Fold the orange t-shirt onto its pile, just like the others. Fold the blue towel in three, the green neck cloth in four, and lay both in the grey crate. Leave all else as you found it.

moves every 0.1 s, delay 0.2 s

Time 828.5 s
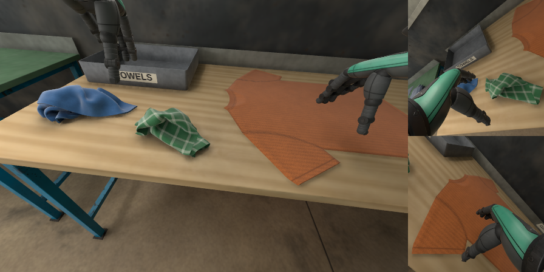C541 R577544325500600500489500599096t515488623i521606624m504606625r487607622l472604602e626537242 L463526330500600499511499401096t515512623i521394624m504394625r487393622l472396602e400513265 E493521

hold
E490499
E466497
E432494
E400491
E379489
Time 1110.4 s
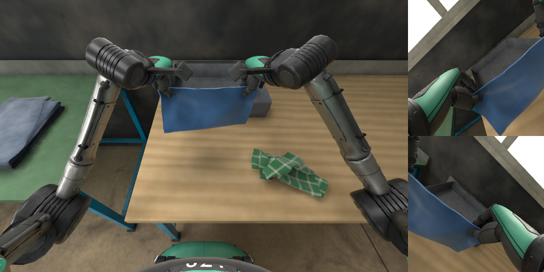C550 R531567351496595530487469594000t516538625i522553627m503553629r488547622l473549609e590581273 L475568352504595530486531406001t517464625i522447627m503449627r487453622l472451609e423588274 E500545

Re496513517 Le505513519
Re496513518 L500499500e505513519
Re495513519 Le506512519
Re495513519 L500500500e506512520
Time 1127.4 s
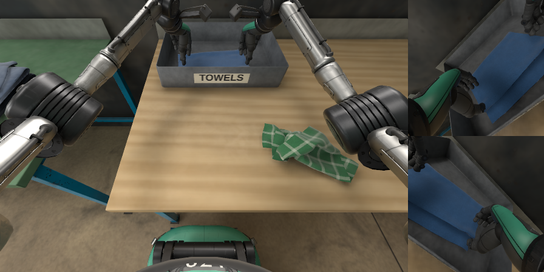C556 R539583396500600500487500599044t515517624i521576625m504577625r487577621l472579610e570555295 L483584395499600500485500401046t515484624i521423626m504423625r488423622l473421609e439551298 E500545

R499509504t500505500i500497500m500498500r500499500l500499500 L500510497t500493499i500504499m500502499r500501500l500501500
R499510505t501514497i500492499m500494499 L500511497t501482496i499510498m500506499r500501500
R499510506500499500500t500501500i500499500m500499500 L500510496t500498500i500501500m500501500
R500510505t499493501m500501500 L501510496499500500500t500507501i500496501m500500501
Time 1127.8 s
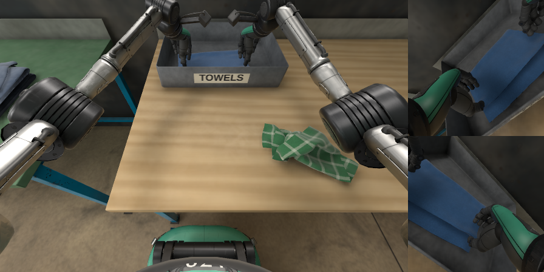C556 R539587398500600499487501599030t516527623i521571625m504573625r487574622l472576609e567554295 L483588394500600499486499401029t515472623i521430624m504427624r488426622l473424609e439553297 E500545

R499509505500500500500 L500510497
R499508504 L500508497
R499506503 L500506498
R500504501500500500500 L500504499
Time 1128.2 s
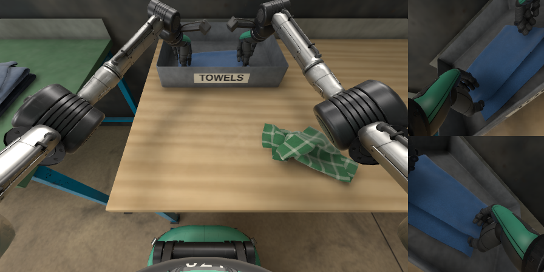C556 R539591400500600499486501599037t515521624i521573625m504574625r487574622l472576609e564553296 L483593393500600498486498401037t515479624i521427625m504427625r488426622l473424609e438556296 E500545

hold
hold
R500499500
L500499499
hold
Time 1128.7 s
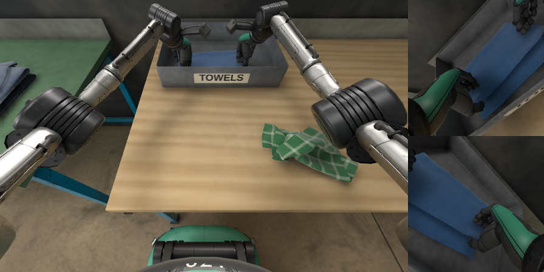C556 R539593401500600499486501599038t515520624i521573625m504574625r487574621l472576609e564552296 L483594393500600498485498401037t515479624i521427625m504427625r488426622l473424609e438556296 E500545

hold
R500500500 L500500500
R500503500 L500502499
R500506499 L500505498
R500508499 L500507498
R500507500 L500507499
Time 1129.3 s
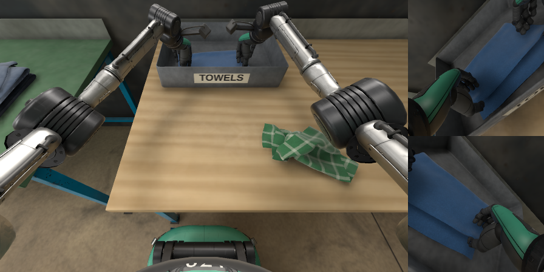C556 R539593401500600499486501599038t515520624i521573625m504574625r487574622l472576609e563552296 L483594392500600498485498401037t515479624i521427625m504427625r488426622l473424609e438556296 E500545

R500504500 L500505499
L500503499
hold
Ri500501501
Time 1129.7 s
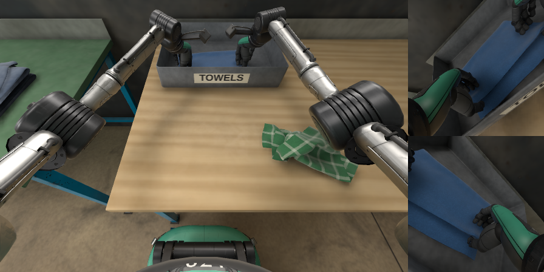C556 R539596401500600499486501599037t515520624i521573625m504573625r487574621l472576609e563554296 L483597392500600498485498401037t515479624i521427625m504427625r488426622l473424609e438558295 E500545

Rm499500501
hold
hold
Ri500502500 Li500501500
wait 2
R501502500 L500502501
R501502501499500500500 L500502503
R501501502m501500500 L500501505500499500500
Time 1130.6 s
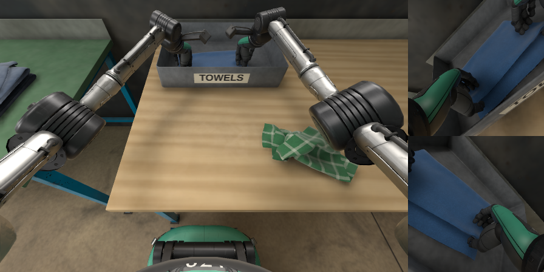C556 R538596401500600499486501599038t515520624i521573626m504573625r487574621l472576609e563554296 L483597392500600499485499401037t515479624i521427625m504427625r488426622l473424609e438558295 E500545

R501501503500500500500 L500501507501499500500
R501502503501500500500i500502500 L500502508502500500500
R500502503502500500500m500501500 L500501508502500500500i500498500
R500502503502500500500 L499501509502500500500m500498500
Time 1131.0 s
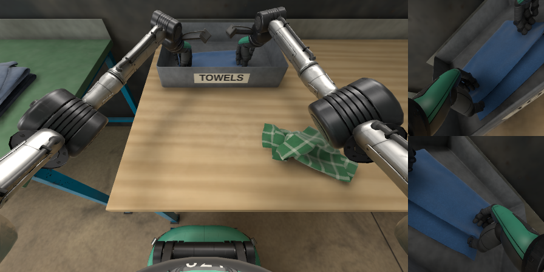C556 R539596402500600499486501599037t515520624i521573626m504572625r487574621l472576609e562553297 L483597394500600500486500401036t515479624i521428625m504428625r488426622l473424609e439557296 E500545

R501502504502500500500m500502501 L499501510502500500500i500498501
R501502504502500501500 L500501510502500499500i500498501
R500502503502500501500i501501500 L501501509502500499500
R500502503502500500500 L500501508502500500500m500499501
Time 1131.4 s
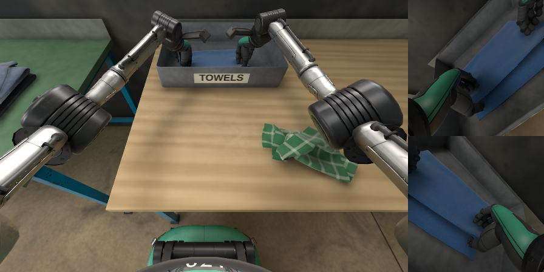C556 R539596404499600503486497599038t515520624i521574625m504573625r487574621l472576609e563553297 L483597399501600503486503401037t515479624i521427626m504427625r488426622l473424609e442555297 E500545

R501502503502500500500m499501500 L500501508502500500500
R501501503 L500501507502500500500i501498500
R501501503501500500500i499500500m499502500 L500501506502500500500
L500501505
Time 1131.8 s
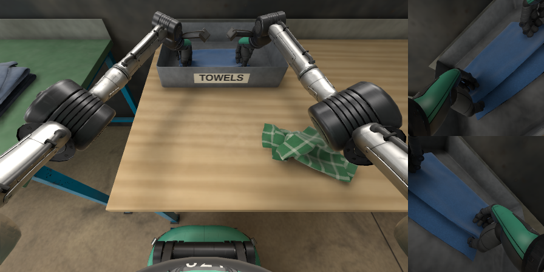C556 R539596405499600506486494599038t515520624i522574625m504573625r487574621l472576609e563554296 L483597402501600506486506401037t515479624i521427626m504427625r488426622l473424609e444553298 E500545

hold
Rm500501501
Li500499500
Li499499500
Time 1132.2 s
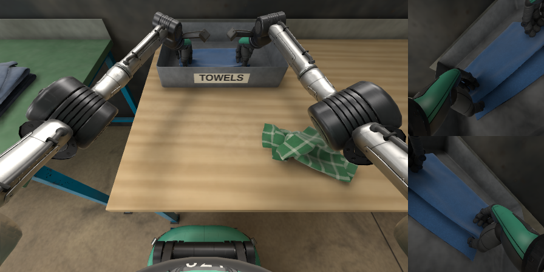C556 R539596405499600507486493599038t515520624i521574625m503573625r487574621l472576609e563554296 L483597403501600507486507401038t515479624i522426626m504426625r488426622l473424609e446552298 E500545

R500502501502500500500t500505500i500495500m501495500r500495500l500496500 L500501501501500500500t500496500i499505500m500505500r500505500l500505500
R500502502505500501500 L500502502504500499500
R499502502505501501500t500505500i500495500m500495500r500495500l500496500 L500502502505500499500i500505500m500505500r500505500l500505500
R499502502504501501500t500505500i500495500m500495500r500495500l500495500 L499501502504500499500t500497500i500506500m500505500r500505500l500505500
R499501502503500501500i500495500m500495500r500495500l500495500 L499501502503500499500i500506500m500505500r500505500l500505500
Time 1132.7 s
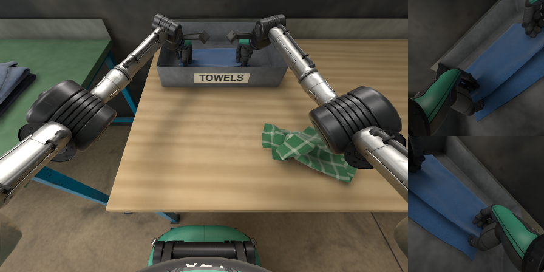C556 R539596406499599512487488598029t515525624i521569625m504569625r487569622l472572610e564557295 L483597404502599512486512402029t515476624i521431626m504431625r488431622l473429609e444555297 E500545

R500501502503500501500t500505500i500495500m500495500r500495500l500495500 L500502502503500500500t500497500i500506500m500505500r500505500l500505500
R500502502503500501500t500505500i500495500m500495500r500495500l500494500 L500501503503500500500t499496500i500506500m500505500r500505500l500505500
R500502502504500501500t500506500i500495500m500494500r500495500l500494500 L500501502504500499500i500506500m500505500r500505500l500505500
R500501502504500500500t500507500i500494500m500494500r500495500l500494500 L500502502504500499500t500496500i500507499m500505500r500505500l500505500
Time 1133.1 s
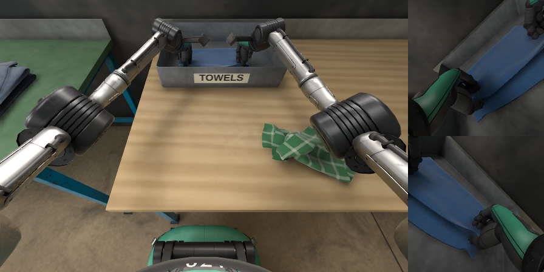C556 R539596407497598517487483598020t515528625i521564626m504563626r487563622l472565610e566558294 L483597405503599517486517403020t515473624i521438626m504437625r488437622l472436609e443556296 E500545

R499501503503500500500t500507499i500494499m500494499r500495500l501494500 L500502503503500500500t500495500i500507499m500506500r500505500l500505500
R499502503502500501500t500503499i500493499m500493499r500495500l501494500 L500501503502500500500t500495500i500507500m500506500r500505500l500505500
R500501503i500493500m500493499r500495500l500494500 L500501503t499494500i500506500m500506500r500506500l500505500
Ri500495500m500493499r500495500l500494500 L500501502t499494500i500507499m500506499r500506500l500505500
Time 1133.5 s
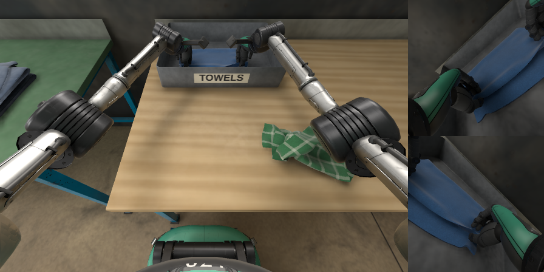C556 R539596408497598522487478597013t515531625i521559626m504559626r487557622l472558610e566560294 L484597406503598522486522403012t516470625i521444626m504442626r488443622l472441609e442558296 E500545

R500501502i500493499m500492498r500494500l500494500 Lt499493499i500507498m500507499r500506500l500505500
Ri500493499m500493499r500494500 Lt499496499m500507499r500506499l500506500
Rm500494499 Lt499495499i499504499m500505499
Rt500511497m501498498 Lt501480494i498511496m501505496
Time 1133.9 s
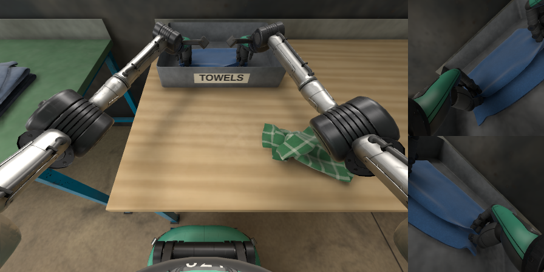C556 R539596409497597522487478597008t516530625i521553626m504552626r487551622l472551610e566559294 L484597407504597522486523404006t516469626i522448626m504447627r487450622l472448609e442557296 E500545

Rt501526492i499488495m501494497 Lt503466486i498518492m501509494r500501500
Rt503538484i498481491m501491495 Lt505457479i498523489m501512493
Rt504539481i497478489m501489494 Lt505459479
Rt504538481m501488494
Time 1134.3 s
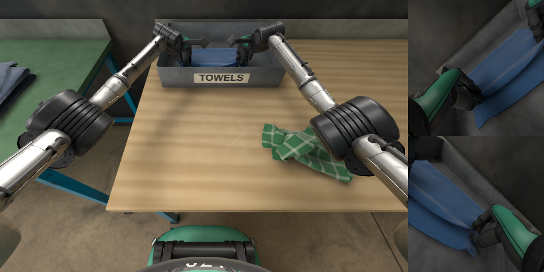C556 R538595409497597522487477597002t516534625i522551626m504551626r487548622l472549610e566559294 L484597407504597522486523404003t515466625i520449626m502448626r487453622l472451609e442557296 E500545

Rt504538481i497477489 Lt505460479i498525488
Rt504538481 Lm504512494
Rt504539480i497476488m503489494r500499500 Lt505459479m504513494
Rm503488494
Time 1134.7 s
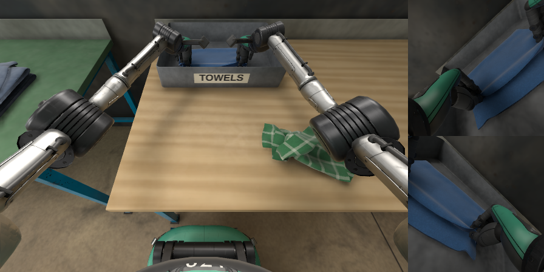C556 R539595409497597522487477597000t517535624i522551626m502549625r487548622l472549610e566559294 L484597407504597522486523404002t516465625i521449626m501448626r487453622l472451609e442557296 E500545

hold
hold
R500499499501499500500 L500499500501500500500
R500494498502499500500 L500494499502500500500
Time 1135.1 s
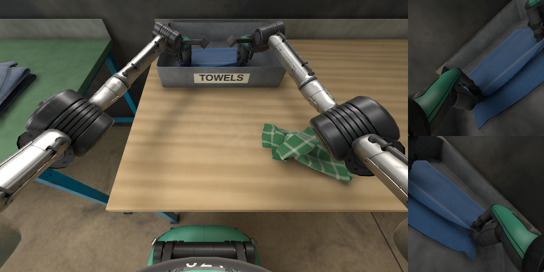C556 R539595409497597522487477597000t517535625i521551626m507550626r487547622l472549610e566559294 L484597407504597522486523404002t517466625i521449626m506448626r487453622l472451609e442557296 E500545

R500491498503500500500 L499490498503499500500
R499487497505500500500 L500487497504499500500
R500487495505500500500 L500487495505500500500
R500487494505500501500 L500487494505500499500
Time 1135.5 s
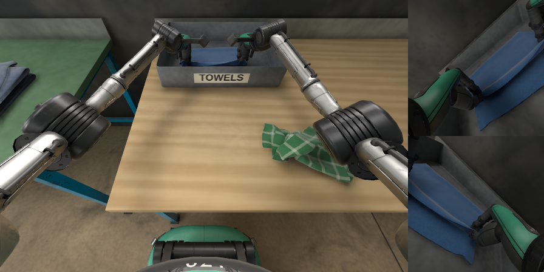C556 R539592408497597526487474596000t517535624i521551626m507550626r487547622l472549610e568561292 L484594406504596526487526404002t517465625i521449626m506448627r487453622l472451609e440558295 E500545

R500489494504500501500 L499489494504500499500
R499492495503499501500 L500491495503500500500
R500495497 L500495497502500500500
R500498498501500500500
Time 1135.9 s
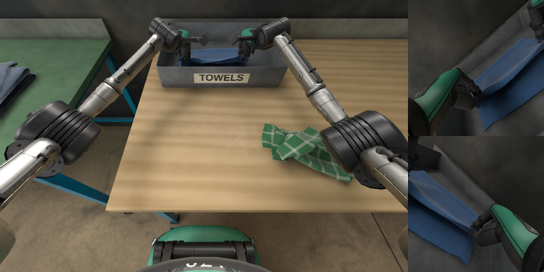C556 R539587406496594533487467593000t517536624i521551626m507551626r487547622l472549610e572564290 L484589404504594533487533406002t517465625i521449626m506448627r487453622l472451609e435561293 E500545

hold
R500500500
L500499499
hold
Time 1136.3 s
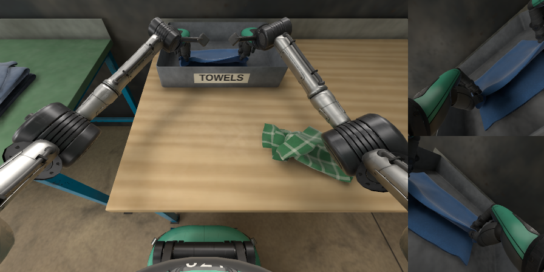C556 R539587406496594534487466593000t517536624i521551626m507551626r487547622l472549610e573565289 L484588404504594534487534407002t517465625i521449626m506448627r487453622l472451609e434562293 E500545

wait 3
R500500497498500500500 L500500497498500500500
R500500495496500500500 L500500495496501500500
R501500494495500500500 L499500493495501501500
R501501493494500499500 L499501492494500501500
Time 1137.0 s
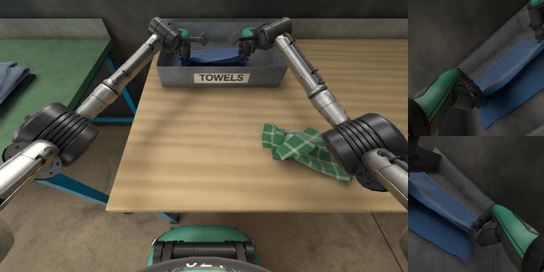C556 R539587405496595532487468594000t517536624i521551626m507551626r487547622l472549610e573565289 L484588403504595532487532406002t517465625i521449626m506448627r487453622l472451609e434562293 E500545

R501502493493500499500 L500503492493500501500
R500503494492500499500 L500503493493500501500
R500505495492500499500 L500505494492500501500
R500506495492500499500 L500506495492500501500
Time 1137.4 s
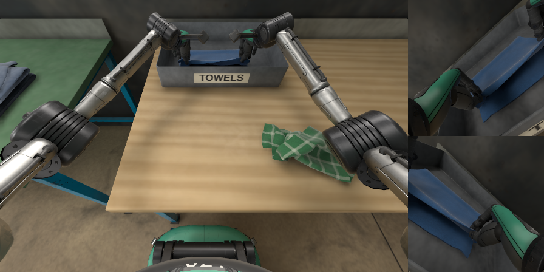C556 R539587402497597524487475596000t517536624i521551626m507550626r487547622l472549610e573564290 L483589400503597524486524404002t517465625i521449626m506448627r487453622l472451609e434561293 E500545

R500507495493500499500 L500507495493500501500
R500508496494500499500 L500508496494500501500
R500508497494500499500 L500508497494500501500
R500508498495500499500 L500508498495500500500
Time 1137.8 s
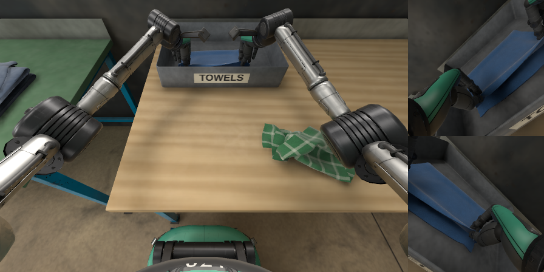C556 R539590400498599513486487598000t517535625i521551626m507550626r487547622l472549610e571562291 L483592397502599513486513402002t517465625i521449626m506448627r487453622l472451609e436560294 E500545

R500505499 L500505499
R500502499
hold
hold
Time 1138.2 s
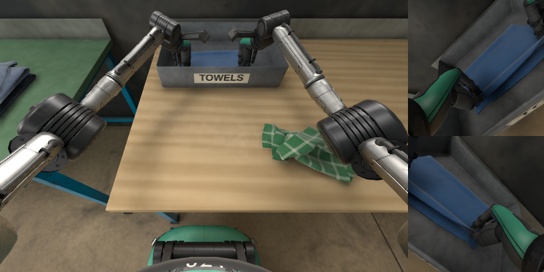C556 R539594399499600507486493599000t517535625i521551626m507550626r487547622l472549610e569560292 L483595396501600507486507401002t517466625i521449626m506449627r487453622l472451609e438559295 E500545

hold
hold
hold
L500501500
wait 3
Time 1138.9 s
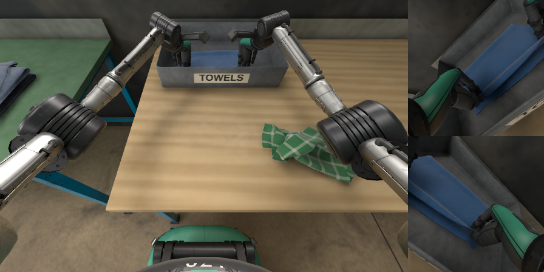C556 R539594399499600507486493599000t517535625i521551626m507550626r487547622l472549610e569561292 L483595396501600507486507401002t517466625i521449626m506449627r487453622l472451609e438559295 E500545

R500499499498500500500 L500499498498500501500
R500498497497500499500 L500498497497500501500
R500497496497501499500 L500497497496500501500
R500498496497501500500 L500497497496500500500
R500498498498500500500
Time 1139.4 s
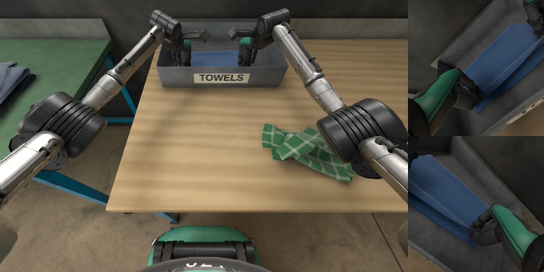C556 R539593398500600503487497599000t517535625i521551626m507550626r487547622l472549610e569560293 L483595395500600503486503401002t517466625i521449626m506449627r487453622l472451609e439557296 E500545

hold
hold
hold
Rt502535483i498480491m498490494r500503500l499502500 Lt503464483i498520491m499510494r500497501l500497500
Rt500515493i500501499m498504498r500511501l497511501 Lt500484493i500502498m498496498r499489501l498489502
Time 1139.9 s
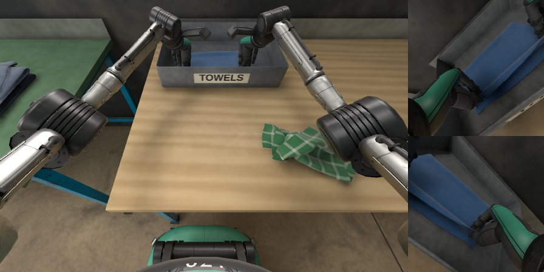C556 R539593397500600502487498599000t517535625i521551626m507550626r487547622l472549610e569559293 L483595395500600501486501401002t517466625i521449626m506449627r487453622l472451609e439557296 E500545

Rt498490499i500519500m498522501r499525501l498522501 Lt498509499i500481500m498483499r499477502l499477501
R500500499t498479500i500523500m500526501r500526501l501523500 Lt498520500i500477500m498480500r499471501l501475499
Rt499475501i499520498m500518499r501515499 Lt498523500i499480498m499484499r501481499
R500499499499500500500t500487501i500511499m500509499r501508498l501509499 Lt500513500i500488499m499489499l501491499
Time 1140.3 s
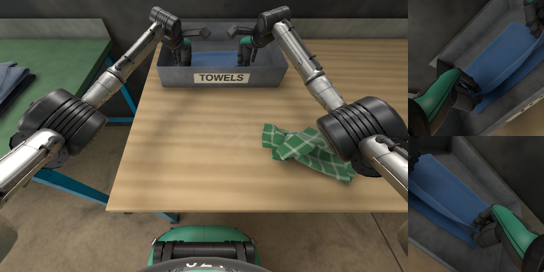C556 R539593397500600502487498599015t516533623i521562626m504564626r487565623l470566611e569559293 L483595395500600501486501401014t516467624i521439626m505437625r486436624l470434611e439557296 E500545

Rt500497500l501505499 Lt500503500i500495500m500494500
Rt500501500i500501500r500503500 L500499499499500501500
R500500499
Rt500501500l500501500 Li500501500
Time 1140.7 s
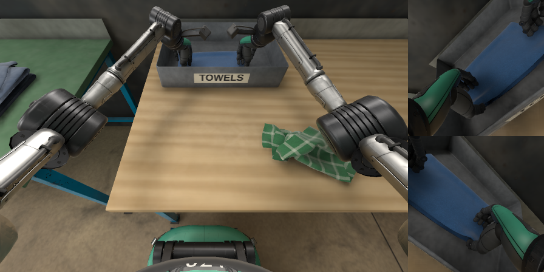C556 R539593397500600501487499599047t515515624i521578625m504577625r488577621l472579610e569559293 L483595395500600501486501401047t515485624i521422625m504423625r487422622l472421609e439557296 E500545

hold
R500499499
hold
R500500499499500500500
hold
L500499500
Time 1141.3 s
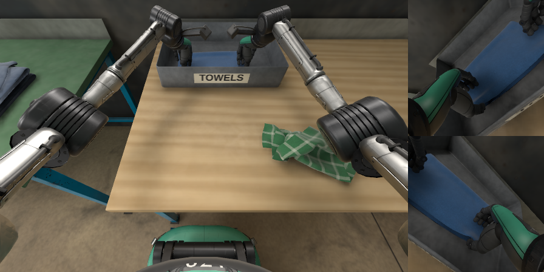C556 R539593396500600501487499599046t515516624i521577625m504578625r488578622l472580609e569559293 L483594394500600500486500401047t515484624i521423626m504422625r487422622l472421609e440556296 E500545

R500499499
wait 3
R500494500 L500494500
R500488499 L500489500
R500483499 L500484499
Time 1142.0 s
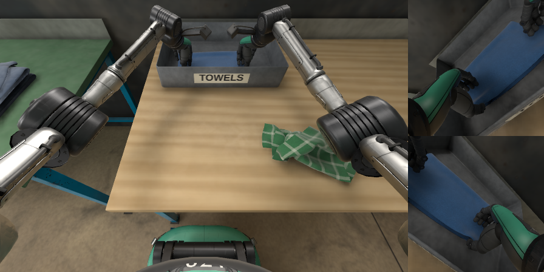C556 R539593396500600500487500599046t515516624i521577625m504578625r488578622l472580609e569559293 L483594395500600500486500401047t515484624i521423626m504422625r487422622l472421609e440556296 E500545

R500481499 L500482499499500500500
R500479498 L500479499
R500479497501500499500 L500478498500500499500
R500478497 L500478498501500499500
